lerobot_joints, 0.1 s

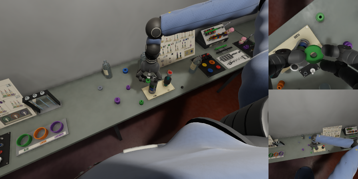R joints 94 55 -115 124 -71 -8 101, 577 -304 201, -2 1 -100, 56 83 0, 26, tips 0 -26 159, 15 23 160, -15 23 160. Torso joints 910. Base. Head -21 57. Camera 122 -33 893, 51 -19 -84, -36 -93 0
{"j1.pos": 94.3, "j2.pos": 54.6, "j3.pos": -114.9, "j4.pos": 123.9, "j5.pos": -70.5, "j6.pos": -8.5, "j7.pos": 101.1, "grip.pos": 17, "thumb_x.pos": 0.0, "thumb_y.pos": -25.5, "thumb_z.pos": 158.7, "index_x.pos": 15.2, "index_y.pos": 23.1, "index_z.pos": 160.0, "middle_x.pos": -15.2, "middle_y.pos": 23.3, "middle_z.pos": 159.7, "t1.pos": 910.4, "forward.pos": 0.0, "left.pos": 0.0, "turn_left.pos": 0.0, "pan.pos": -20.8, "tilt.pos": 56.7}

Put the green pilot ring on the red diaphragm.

{"j1.pos": 95.6, "j2.pos": 59.1, "j3.pos": -114.7, "j4.pos": 121.6, "j5.pos": -72.0, "j6.pos": -6.6, "j7.pos": 91.6, "grip.pos": 8, "thumb_x.pos": 0.0, "thumb_y.pos": -22.4, "thumb_z.pos": 157.0, "index_x.pos": 15.2, "index_y.pos": 20.6, "index_z.pos": 158.7, "middle_x.pos": -15.2, "middle_y.pos": 20.7, "middle_z.pos": 158.9, "t1.pos": 912.4, "forward.pos": 0.0, "left.pos": 0.0, "turn_left.pos": 0.0, "pan.pos": -20.6, "tilt.pos": 56.7}
